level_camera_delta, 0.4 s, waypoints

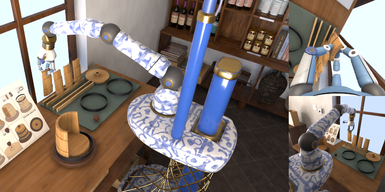R -448 828 1220, -19 98 -5, -85 -14 51, 3, tips 0 -18 146, 4 2 146, -5 2 145. Base. Camera 1049, 6 61 79, 99 -10 0

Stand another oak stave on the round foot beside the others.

R612492408497522495541t500534477i463479457m536480460 B500500500
